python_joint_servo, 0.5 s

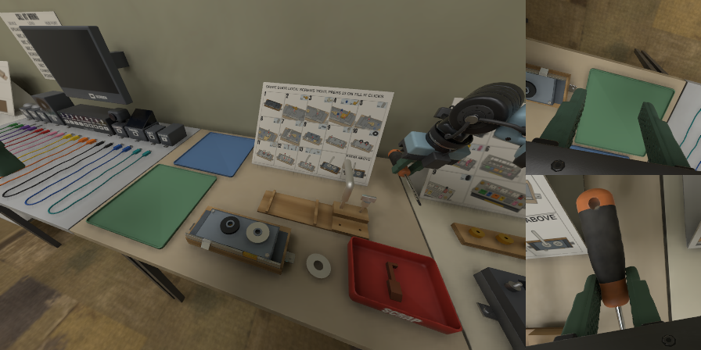R joints 144 65 -108 97 -93 75 46, 584 -418 113, 34 -3 -94, -23 -97 -5, 26. L joints 160 58 -87 108 -58 115 -141, 403 301 306, 1 0 -100, 33 94 0, 54. Torso joints 331. Base. Camera 223 -5 420, 76 -4 -65, -5 -100 0
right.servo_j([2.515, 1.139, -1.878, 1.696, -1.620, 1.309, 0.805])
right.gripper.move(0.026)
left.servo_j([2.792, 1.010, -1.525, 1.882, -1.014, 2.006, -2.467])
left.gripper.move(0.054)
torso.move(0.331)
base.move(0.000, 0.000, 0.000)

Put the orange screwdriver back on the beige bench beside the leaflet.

right.servo_j([2.348, 0.933, -1.876, 1.239, -1.600, 1.230, 0.676])
right.gripper.move(0.000)
left.servo_j([2.791, 1.012, -1.525, 1.884, -1.014, 2.005, -2.466])
